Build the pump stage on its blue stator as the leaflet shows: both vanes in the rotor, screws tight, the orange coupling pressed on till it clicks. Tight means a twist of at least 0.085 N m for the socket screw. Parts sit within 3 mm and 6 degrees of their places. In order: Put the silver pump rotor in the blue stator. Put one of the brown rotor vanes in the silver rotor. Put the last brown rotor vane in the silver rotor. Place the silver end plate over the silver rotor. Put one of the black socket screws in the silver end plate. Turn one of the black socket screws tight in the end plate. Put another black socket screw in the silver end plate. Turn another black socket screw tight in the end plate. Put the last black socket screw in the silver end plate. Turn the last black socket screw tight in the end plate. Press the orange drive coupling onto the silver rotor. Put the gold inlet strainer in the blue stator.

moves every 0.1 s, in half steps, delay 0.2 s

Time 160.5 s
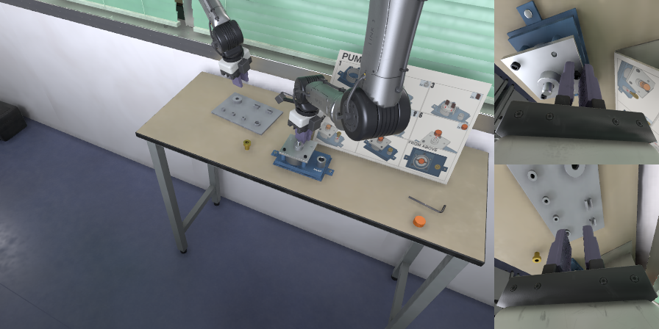C546 R496665500519597517564474572020e450569544 L544684450500600500581500558015e559602378

L499496502
L499484502
L500474500500492500500
L500480500500452500500
L500492500500408500500
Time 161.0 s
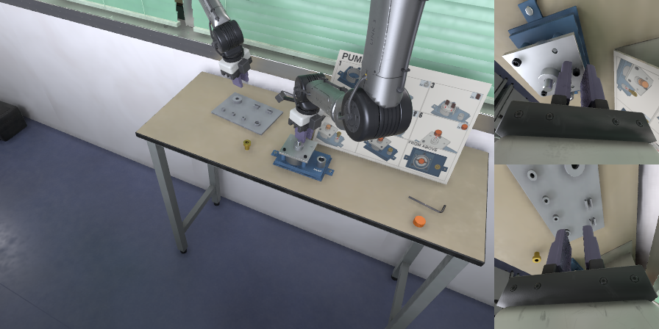C546 R496665500519597517564474572020e450569544 L544682450500600500581500559017e559601378

L501500502500386500500
L500500500499380502500
L500500500499380502500
L502500501499380502500
L500500500500380500500
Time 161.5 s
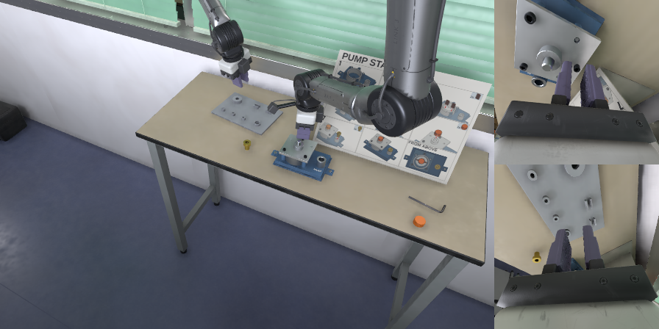C546 R496665500519597517564474572020e450569544 L544680450500600500509500600017e573600382

L500500500500380500500
L500500500500380500500
L499500502499382502500
L500500500499382502500
L500500500499380502500
